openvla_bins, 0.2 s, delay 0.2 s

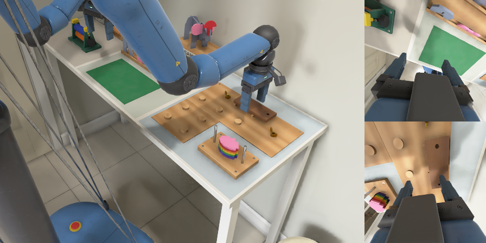R 230 -62 1071, -2 77 64, 75 -41 51, 72. L -318 -345 1279, -1 76 65, 81 39 -44, 94. Base. Camera 709, 1 -76 -65

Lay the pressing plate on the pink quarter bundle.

132 126 134 128 128 128 195 128 128 128 128 128 128 255 128 128 128
